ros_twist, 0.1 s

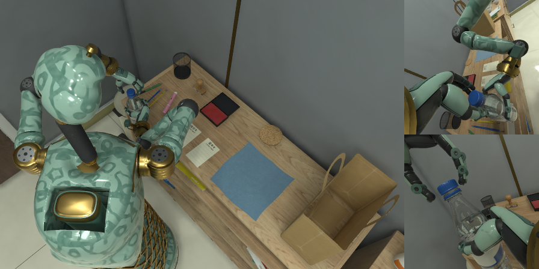R 410 -28 151, 62 74 -26, 76 -65 0, 41, tips 12 13 104, 18 66 105, 4 67 105. L 399 -39 251, -1 1 -100, 4 100 1, 42, tips 13 -12 105, 18 -67 106, 3 -66 105. Camera -322 -291 1242, 49 -1 -87, 2 -100 3

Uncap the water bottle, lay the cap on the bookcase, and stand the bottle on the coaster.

right_twist: {linear: {x: 0.002, y: -0.006, z: -0.001}, angular: {x: 0.00, y: 0.00, z: 0.00}}
right_gripper: {position: 0.027}
right_thumb: {thumb_x: 0.000, thumb_y: 0.000, thumb_z: 0.000}
right_index: {index_x: 0.000, index_y: 0.000, index_z: 0.000}
right_middle: {middle_x: 0.000, middle_y: 0.000, middle_z: 0.000}
left_twist: {linear: {x: 0.005, y: -0.009, z: 0.001}, angular: {x: -0.03, y: 0.01, z: -1.49}}
left_gripper: {position: 0.043}
left_thumb: {thumb_x: 0.000, thumb_y: 0.000, thumb_z: 0.000}
left_index: {index_x: 0.000, index_y: 0.000, index_z: 0.000}
left_middle: {middle_x: 0.000, middle_y: 0.000, middle_z: 0.000}
